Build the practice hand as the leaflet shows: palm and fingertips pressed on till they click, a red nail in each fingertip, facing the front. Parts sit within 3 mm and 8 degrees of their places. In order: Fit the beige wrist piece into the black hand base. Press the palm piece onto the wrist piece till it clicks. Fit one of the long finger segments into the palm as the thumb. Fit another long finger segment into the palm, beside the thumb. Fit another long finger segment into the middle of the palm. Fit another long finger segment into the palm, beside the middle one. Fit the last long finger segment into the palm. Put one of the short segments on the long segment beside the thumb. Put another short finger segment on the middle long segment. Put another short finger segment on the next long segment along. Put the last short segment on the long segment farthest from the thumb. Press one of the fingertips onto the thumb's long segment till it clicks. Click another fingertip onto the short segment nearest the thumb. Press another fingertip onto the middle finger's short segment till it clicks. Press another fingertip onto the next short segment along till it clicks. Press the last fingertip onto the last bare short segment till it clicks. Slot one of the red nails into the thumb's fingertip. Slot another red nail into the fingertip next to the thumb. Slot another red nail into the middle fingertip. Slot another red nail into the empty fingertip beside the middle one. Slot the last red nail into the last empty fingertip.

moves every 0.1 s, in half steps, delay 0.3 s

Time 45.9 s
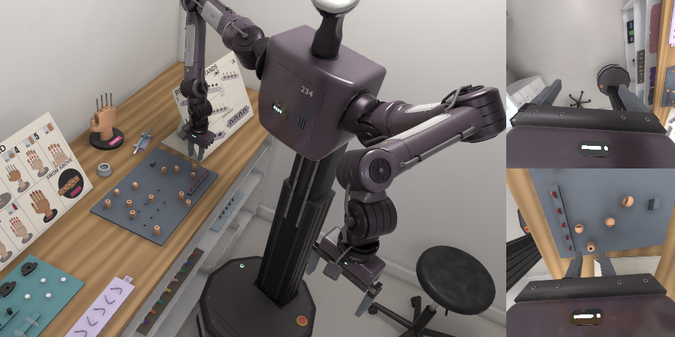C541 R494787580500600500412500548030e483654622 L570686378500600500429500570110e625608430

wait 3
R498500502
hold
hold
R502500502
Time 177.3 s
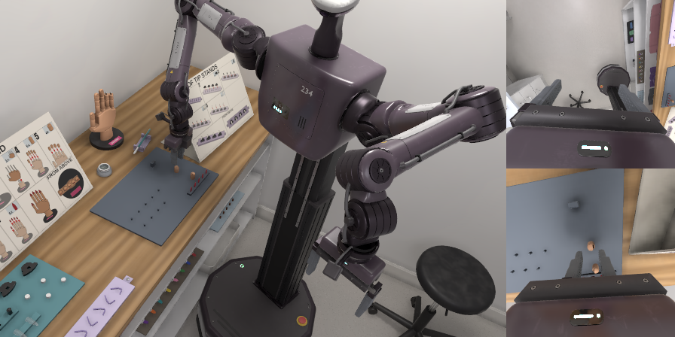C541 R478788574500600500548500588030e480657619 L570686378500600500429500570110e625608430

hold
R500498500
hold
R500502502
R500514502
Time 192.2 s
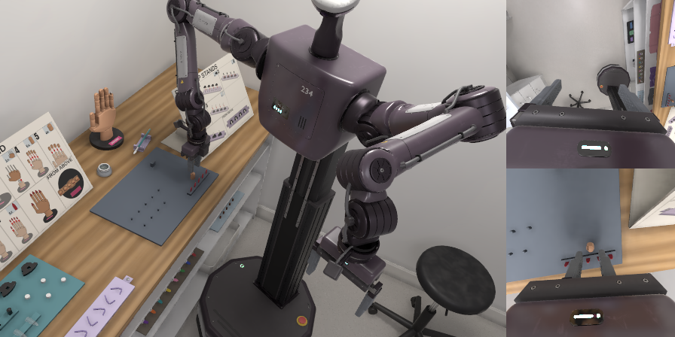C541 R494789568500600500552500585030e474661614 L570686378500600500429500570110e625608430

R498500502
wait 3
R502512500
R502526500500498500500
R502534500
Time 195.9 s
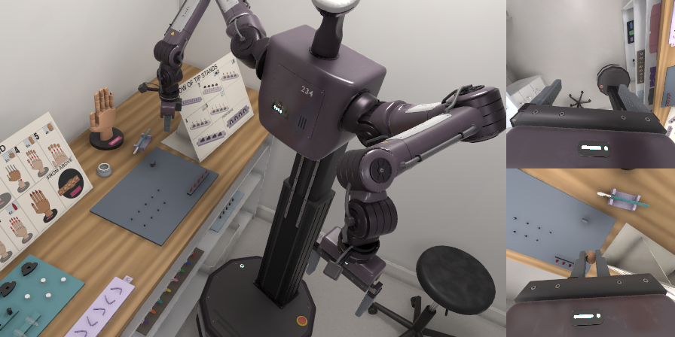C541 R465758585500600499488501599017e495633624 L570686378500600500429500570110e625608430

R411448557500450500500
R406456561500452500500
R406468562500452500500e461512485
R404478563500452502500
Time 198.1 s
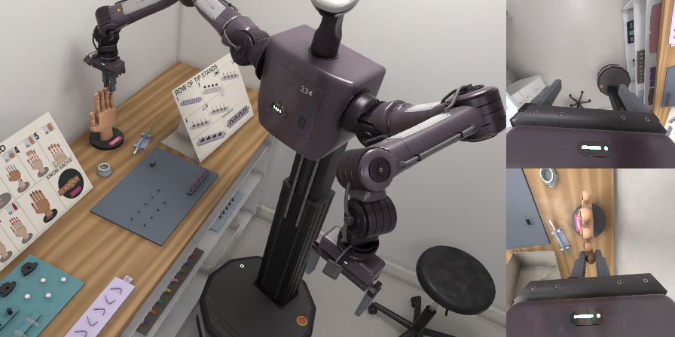C541 R410751620500600500412500547017e476643614 L570686379500600500429500570110e626608430

hold
R506502499500502500500
R507504497
R506506497
R504504499
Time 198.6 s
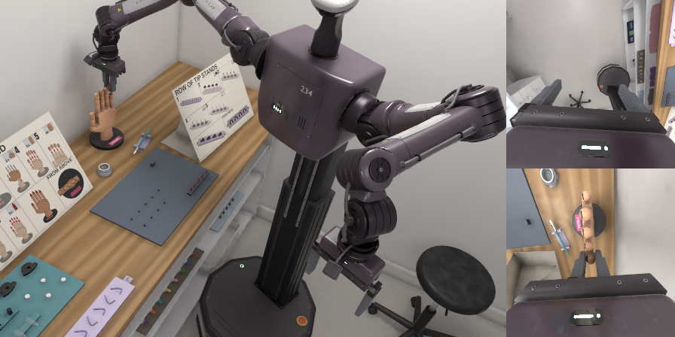C541 R410750619500600500412500547017e477642614 L570686378500600500429500570110e626608430

R504504501
R504504501
R504504499498500500500
R504504499
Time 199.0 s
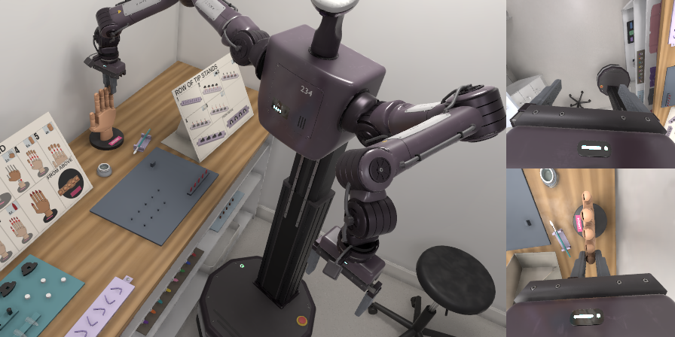C541 R411752619500600500412500548017e476643614 L570686378500600500429500570110e626608430

hold
hold
R504508499
R504512499
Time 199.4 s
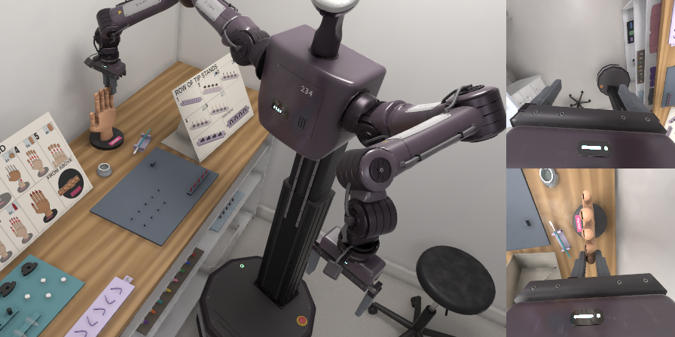C541 R411753619500600499412500548017e476644614 L570686378500600500429500570110e626608430

R504516499
R504520499
hold
hold
R504510499
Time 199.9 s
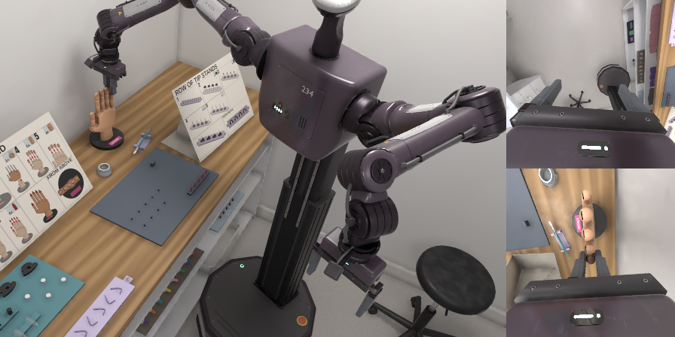C541 R411753619499600500412500548017e476644614 L571686378500600500429500570110e625608430

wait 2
R504506499
R504502499
R504498499
R504494499
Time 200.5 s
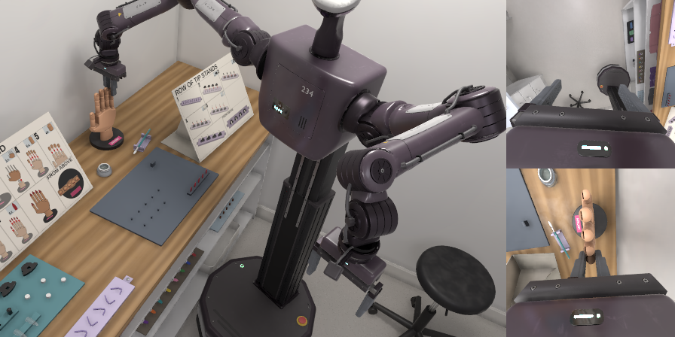C541 R411754619500600500412500548017e476645614 L570686378500600500429500570110e625608430

hold
hold
hold
R504496499
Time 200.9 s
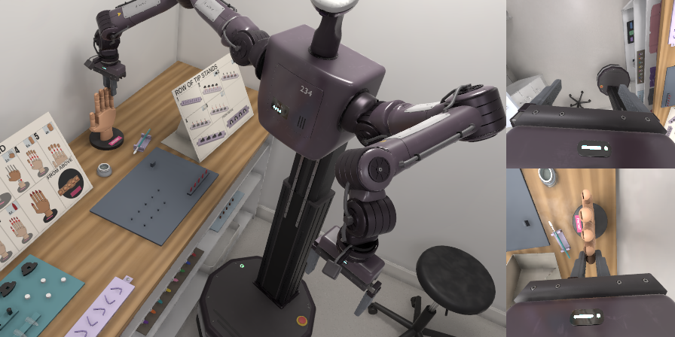C541 R411754619500600499412501548017e476644614 L570685379500600500429500570110e625608430

R504498499500500500513
hold
hold
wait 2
R504498501
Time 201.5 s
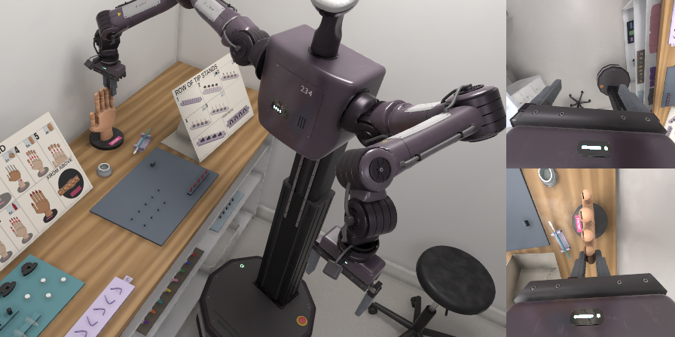C541 R411754619500600500412500548017e476645614 L570685378500600500429500570110e626608430

hold
hold
hold
R504480501
R504458499500500500488
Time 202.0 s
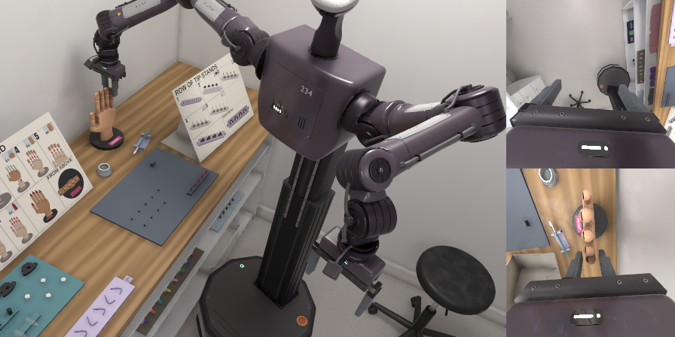C541 R411754619500600499412501548030e476645614 L570686378500600500429500570110e626608430

R509434494
R518422488
R536434473e534452510
R555460457e541460515
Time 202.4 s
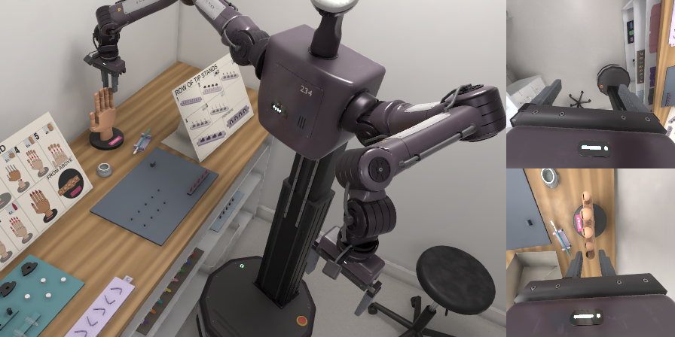C541 R411748619500600500412501548030e477642614 L570685379500600500429500570110e626608430

R572492442500498500500e542468517
R587518431
R593534423500498500500
R593544423
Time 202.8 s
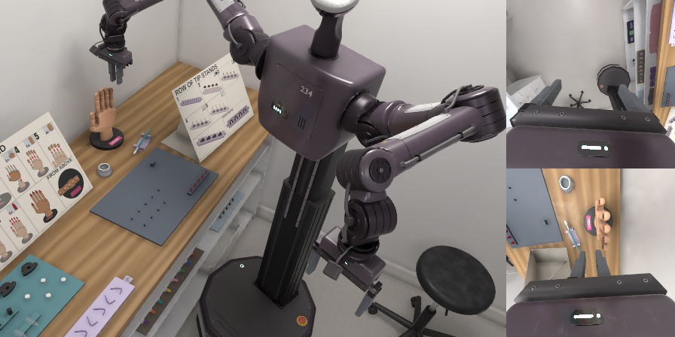C541 R420737612500600500412500547018e485631616 L570686378500600500429500570110e626608430

R591552424498498500500
R590554426
R590556426500498498500
R590556426
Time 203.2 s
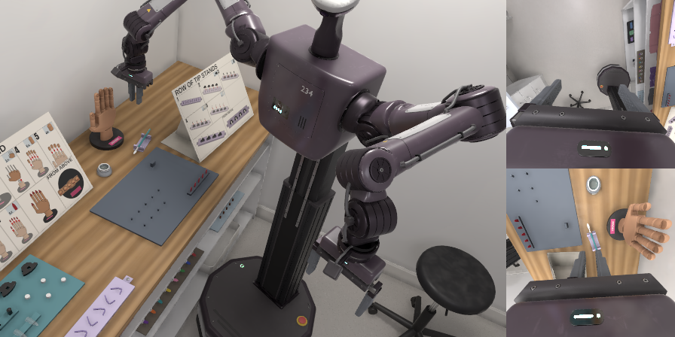C541 R437744597500600500411500546018e492627619 L570686378500600500429500570110e625608430

R588556426500498500500e467548500
R588558428500496500500
R588558428
R588560428500498500500
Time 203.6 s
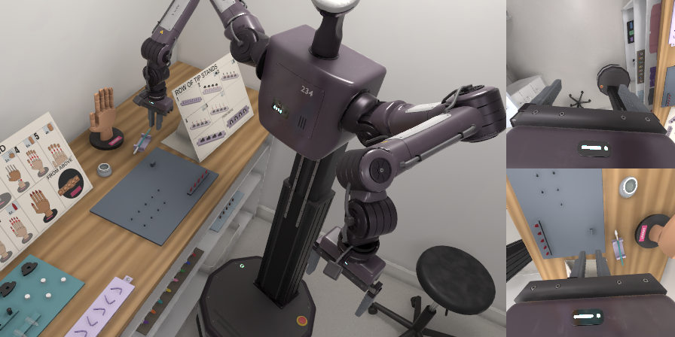C541 R457757580500600500411500545018e488631619 L570686378500600500429500570110e625608430

R587560431
R583560433498498500500
R569556444
R553548457
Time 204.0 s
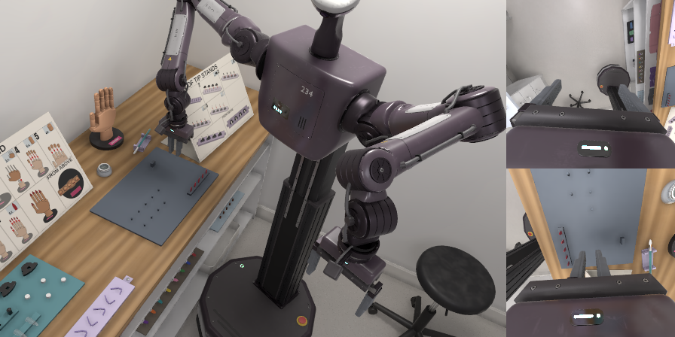C541 R479772561500600500410500543018e478647617 L570686378500600500429500570110e625608430

R536540473
R522534486
R509524494500498500500
R502516500
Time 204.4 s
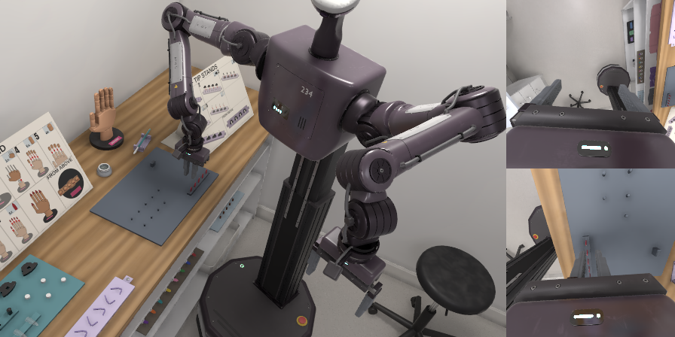C541 R493784550500600500409500542018e471669610 L570686378500600500429500570110e625608430

hold
hold
hold
hold
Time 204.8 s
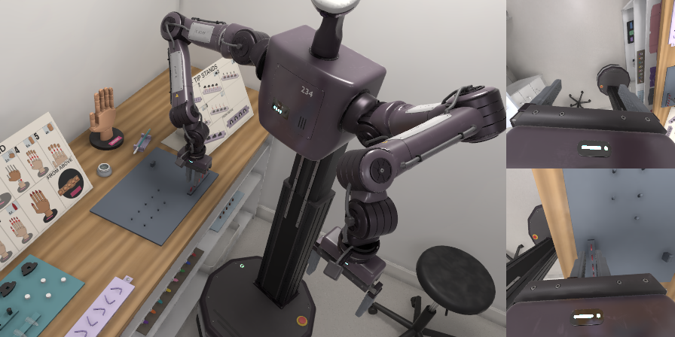C541 R494789549500600500409500542018e471676608 L570686378500600500429500570110e626608430

hold
R501502504
hold
R500500502
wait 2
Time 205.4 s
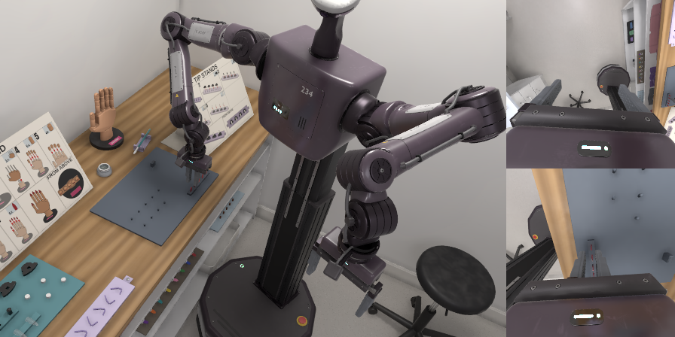C541 R494789549500600500409500542018e471675608 L570686378500600500429500570110e625608430

R500512502
R500526502500502500500
R500530502
R502526502
R502518502500500502500
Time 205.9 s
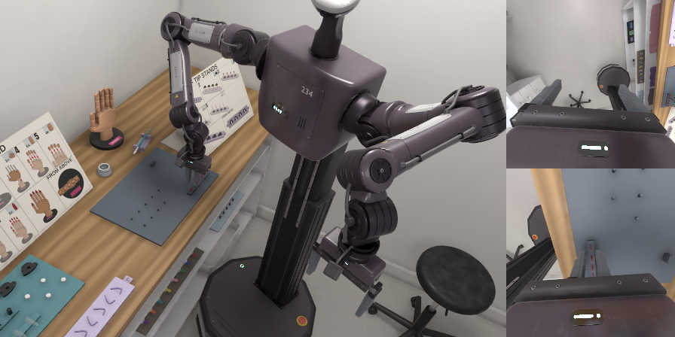C541 R494790549500600500409500542018e471676608 L570686378500600500429500570110e625608430

R500512500
hold
hold
R502500502500500500482
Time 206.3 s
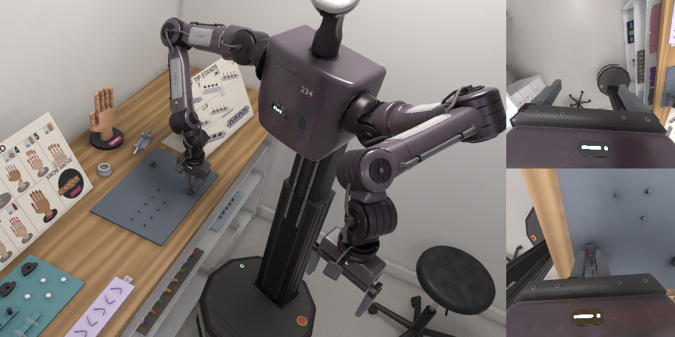C541 R494796549500600500410500543018e471680606 L570686378500600500429500570110e625608430

hold
hold
R500498502
hold
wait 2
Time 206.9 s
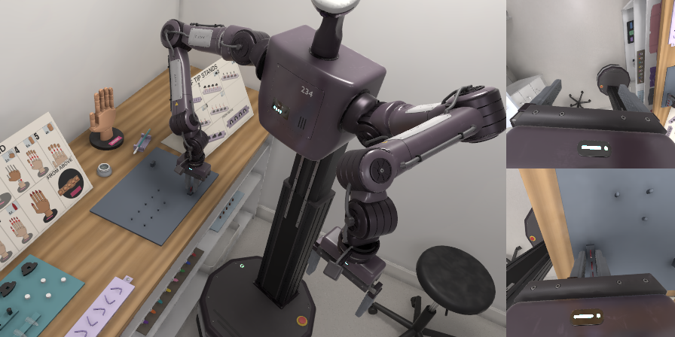C541 R494797549500600500410500543018e471681606 L570686378500600500429500570110e625608430

hold
R500482502
R498458502
R489434506
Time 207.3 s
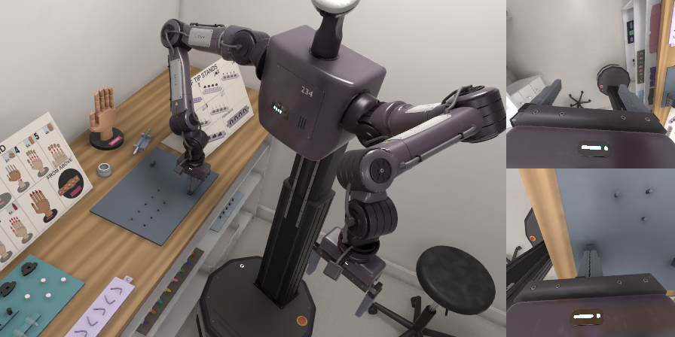C541 R494797549500600500410500543001e471681606 L570686378500600500429500570110e625608430

R476418515
R452412527
R430418540500502498500
R411432547
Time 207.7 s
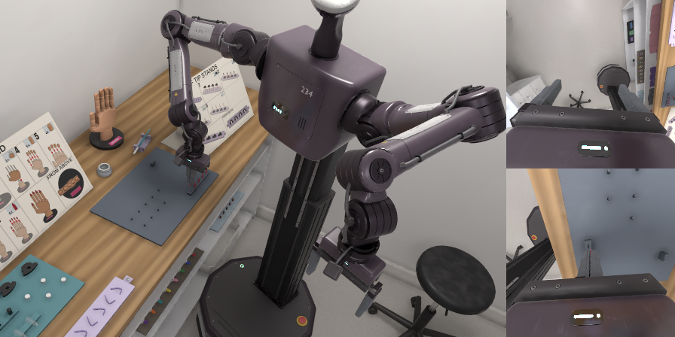C541 R492786550500600500410500543001e471674608 L570686378500600500429500570110e625608430

R402444551500502500500
R396456554e533448522
R394462554500502500500e525466516
R393466557e516478507
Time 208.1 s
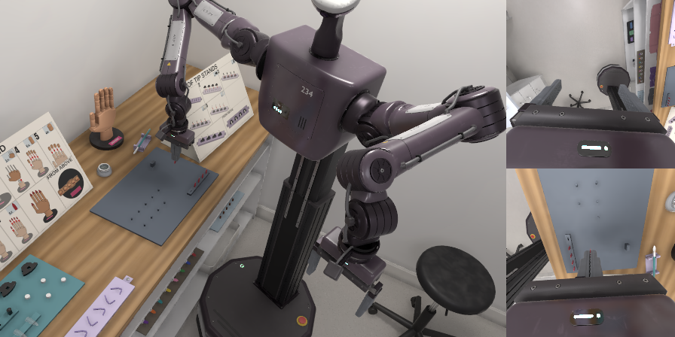C541 R475769558500600500410500544001e475653615 L570686378500600500429500570110e625608430

R395470556500502500500
R394470554
R392470555500502500500
R395472556
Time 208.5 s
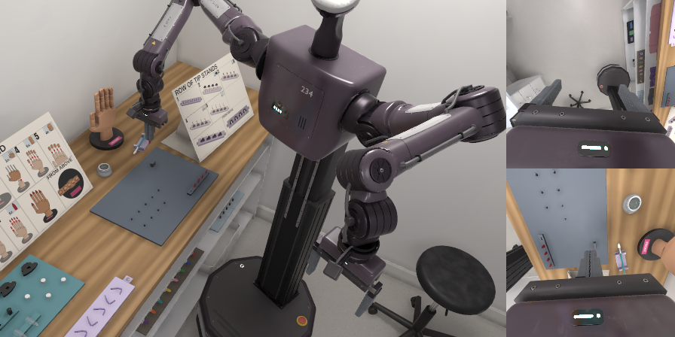C541 R454762569500600500410500545001e481643619 L570686378500600500429500570110e625608430

R395474556500502502500
R394476554
R400480551502502502500
R415488545
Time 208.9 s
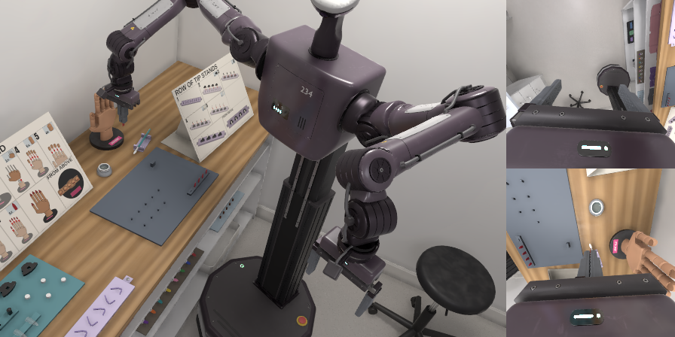C541 R426755583500600499411501546001e480645618 L570686378500600500429500570110e625608430

R434498537500502500500
R458508526
R478516514
R493516505
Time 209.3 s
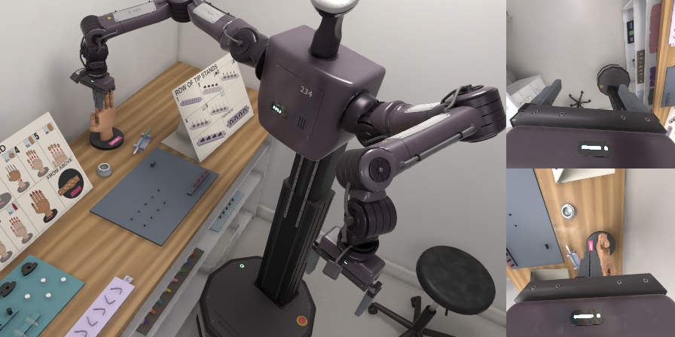C541 R405751593500600499412500547001e473656613 L570686378500600500429500570110e626608430

R500512502
R504506501
hold
hold
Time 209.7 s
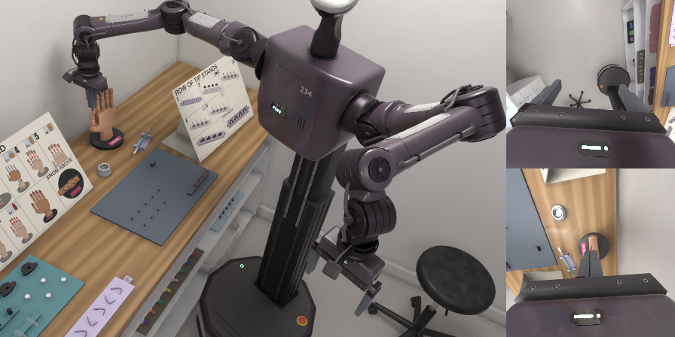C541 R400755596500600499412501547001e469665609 L570686378500600500429500570110e626608430

hold
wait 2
R506496501
hold
R506496499
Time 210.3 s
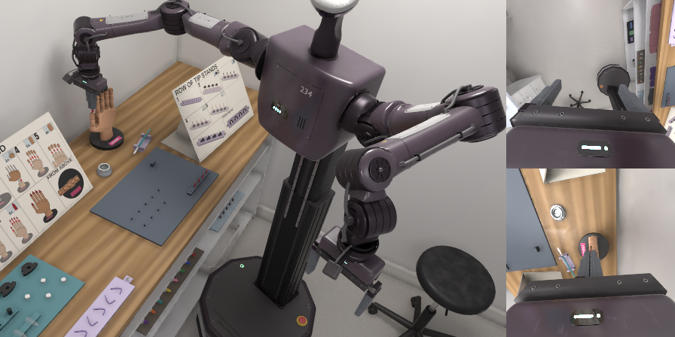C541 R400756596500600499412500547001e469665608 L570686378500600500429500570110e626608430

hold
hold
R504504499
R504510499
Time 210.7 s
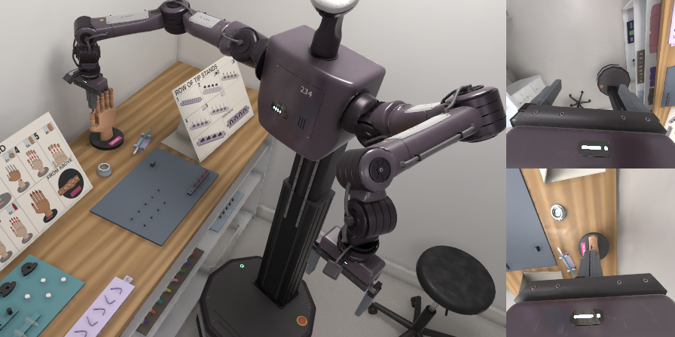C541 R400755596500600500412500548001e469665609 L570686378500600500429500570110e626608430

R504512501
R502510502
R500508502
R500506502
R502504500
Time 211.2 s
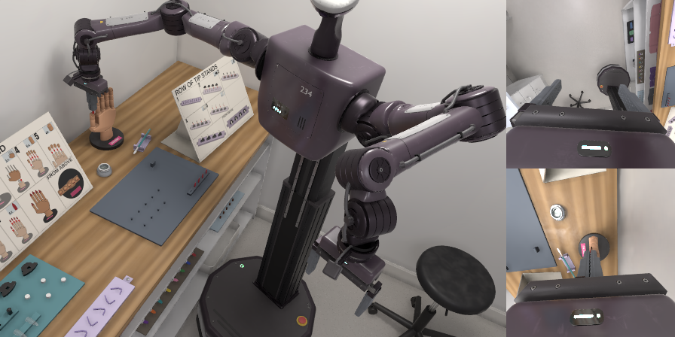C541 R400757596500600500412500547001e469666608 L570686378500600500429500570110e626608430

R502504502
R504504501
R506504499
R506506499
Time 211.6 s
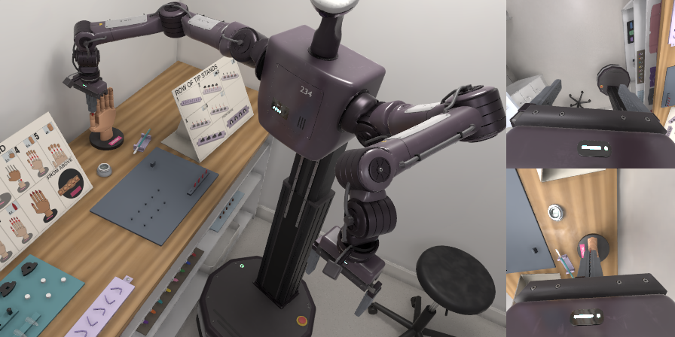C541 R399759596500600499412500548001e469667607 L570686378500600500429500570110e626608430

R504506499
hold
hold
hold
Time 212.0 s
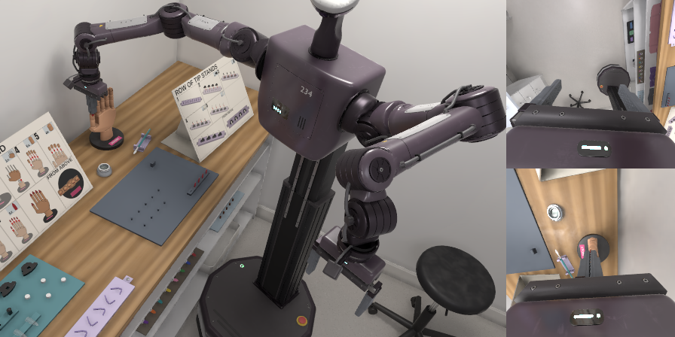C541 R399761596500600500412500548001e469668607 L570685379500600500429500570110e626608430

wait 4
R504498497500500500517
hold
hold
hold
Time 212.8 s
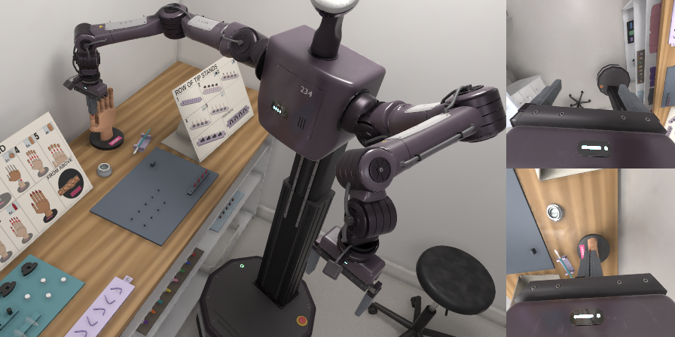C541 R399761596500600500412500548001e468668607 L570686378500600500429500570110e626608430

R504498501
hold
hold
hold
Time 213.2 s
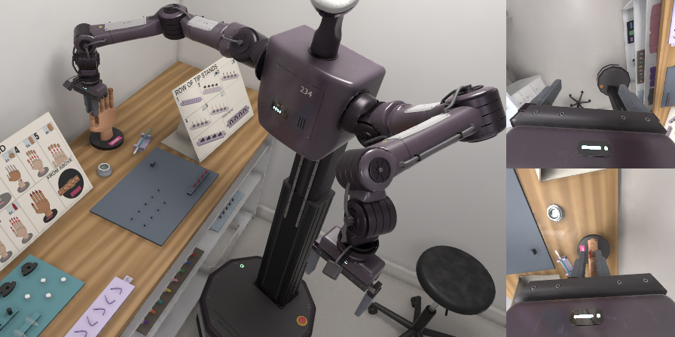C541 R399762596500600500412500547018e468669607 L570686378500600500429500570110e626608430

hold
hold
R506480499
R507464497
R522462486
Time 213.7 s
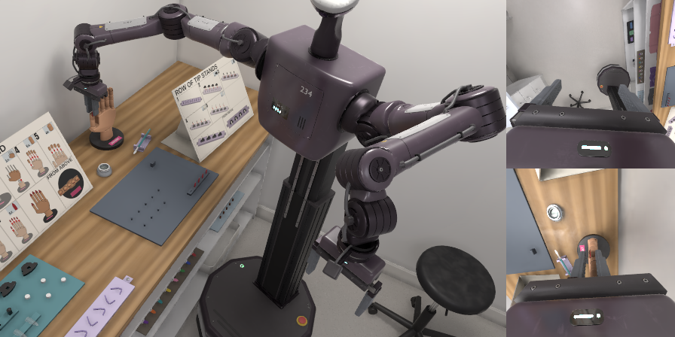C541 R399762596500600500412500548018e468669607 L570685379500600500429500570110e626608430

R541470470500500502500
R566486453
R588502439
R600516434500498500500
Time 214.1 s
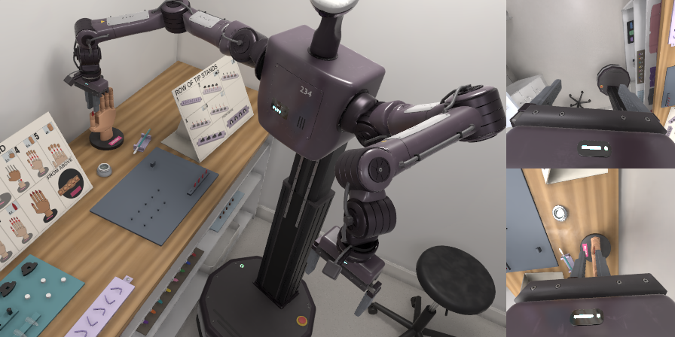C541 R401756594500600500412500548018e470664609 L570686378500600500429500570110e626608430

R604526434e514480512
R606532437498498498500
R607532441498496498500
R610536449
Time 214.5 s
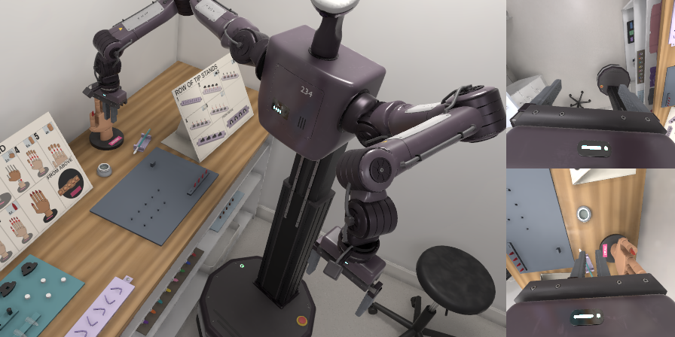C541 R421757580499600501412499547018e475650615 L570686378500600500429500570110e626608430

R611536453500498500500
R612534459
R615536464500498500500
R614538468
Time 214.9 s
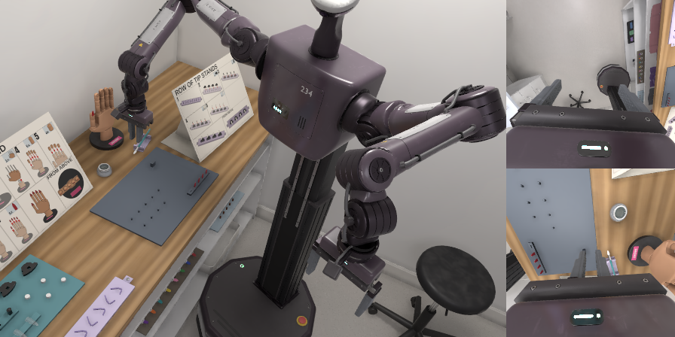C541 R445765567500600500411500545018e477648616 L570686378500600500429500570110e626608430

R615538472500498500500
R614540477500496500500
R608542482
R589540487
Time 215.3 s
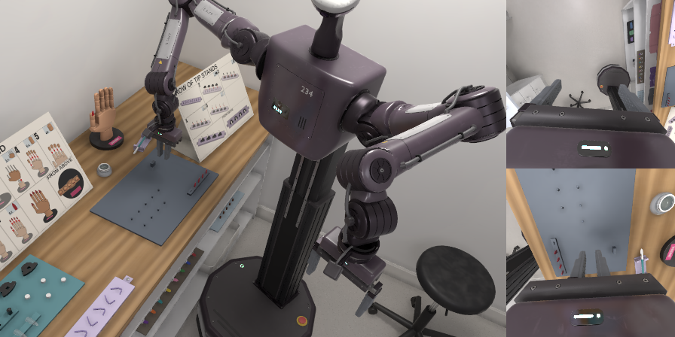C541 R470774559500600500410499544018e475652615 L570686378500600500429500570110e626608430

R570536491
R546532495
R526528499
R513522502
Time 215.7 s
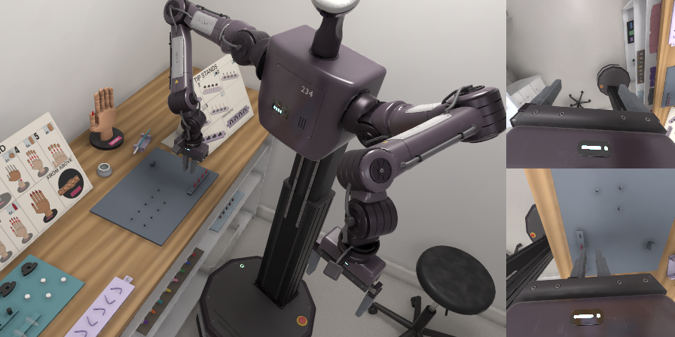C541 R490782556499600501410499543018e472664612 L570686378500600500429500570110e625608430

R504514501
R500508502
hold
hold
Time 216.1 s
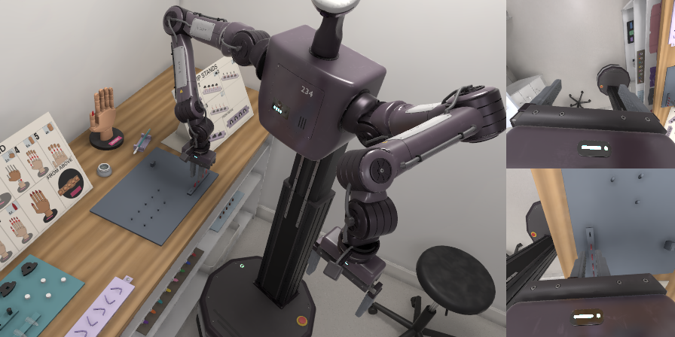C541 R497789555500600501410499543018e472671611 L570686378500600500429500570110e625608430

R502498502
hold
hold
R500500502
R499500504
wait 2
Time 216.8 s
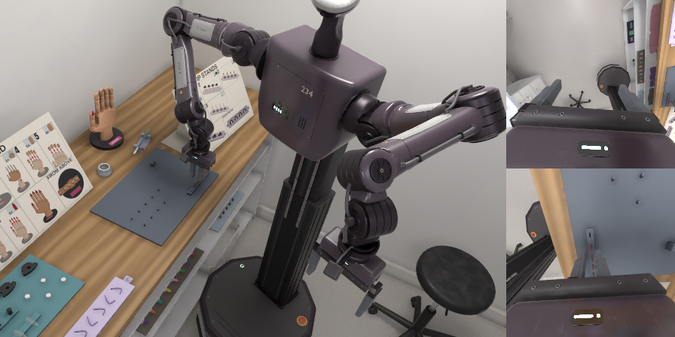C541 R497789555500600500410499543018e472672611 L570686378500600500429500570110e625608430

hold
R502512502498498500500
R502526502
R502530502
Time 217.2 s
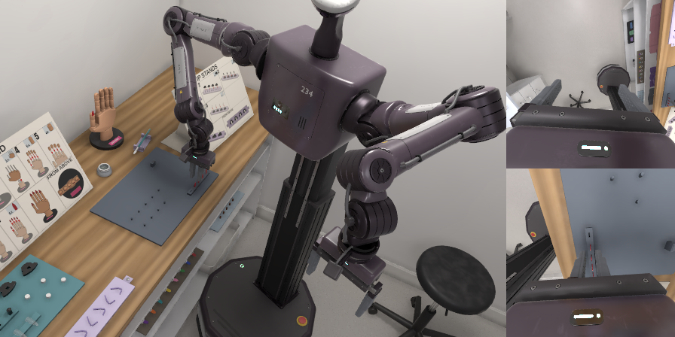C541 R497789555500600500410500543018e472671611 L570686378500600500429500570110e625608430

R500526500
R500518502
R502512502
hold
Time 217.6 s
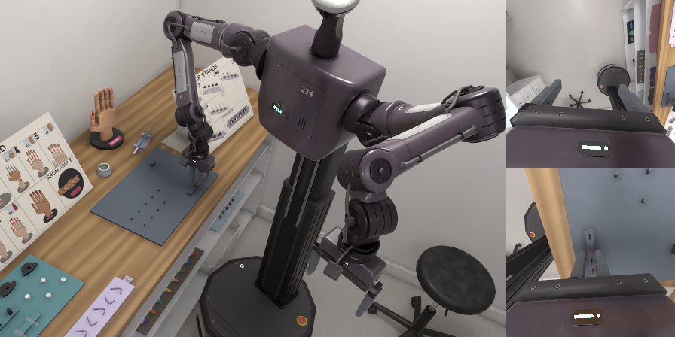C541 R497795555500600500409500542018e473675610 L570686378500600500429500570110e625608430

hold
R500500502500500500482
hold
hold
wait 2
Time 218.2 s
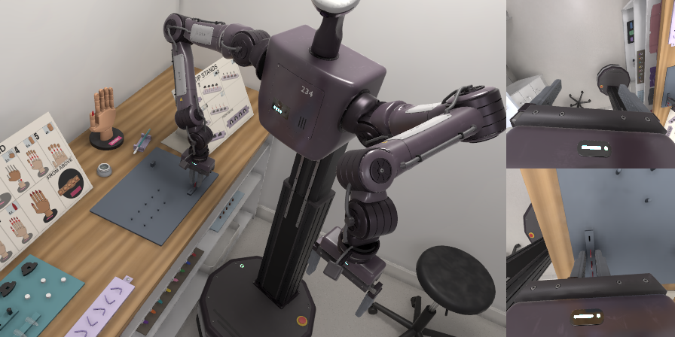C541 R497797555500600500409500542018e473677610 L570686378500600500429500570110e625608430

hold
hold
hold
R502480502
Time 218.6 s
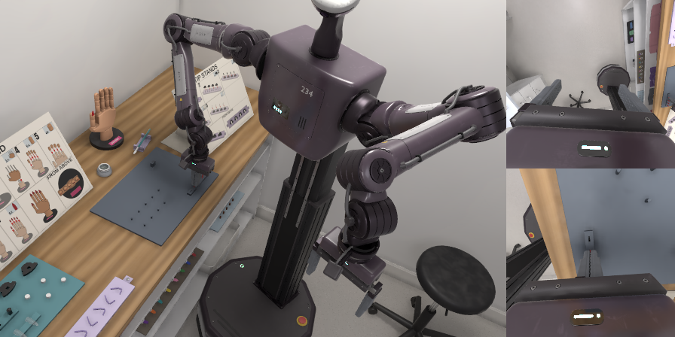C541 R497797555500600500409500542001e473677610 L570686378500600500429500570110e625608430

R500456502
R489430506
R474410515
R452404527
